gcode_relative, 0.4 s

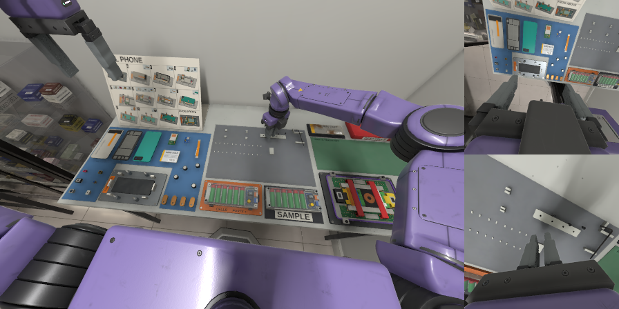R 567 -102 860, 0 0 -100, 62 -78 0, 15. L 406 346 1199, 0 0 -100, 0 -100 0, 94. Base. Head 7 58. Camera 119 8 1383, 53 7 -85, 12 -99 0

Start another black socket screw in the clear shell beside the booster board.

T1 G91 G1 X22.3 Y-16.1 Z-9.4 A-0.3 B0.0 C8.5 S14.8
